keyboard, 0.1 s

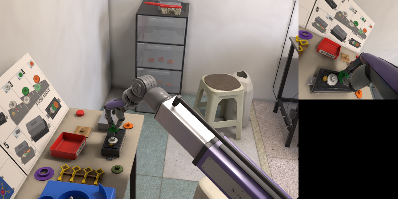R -110 734 1012, -4 100 0, -84 -3 54, 7, tips 15 37 122, 24 58 122, 6 58 123, -8 30 69, -17 31 62. Base. Camera 827, 2 52 85, 100 -3 0

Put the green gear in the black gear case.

> a1 f1 x7 thumb 0 -1 0 middle 0 2 0 ring 0 0 1 little 0 0 1
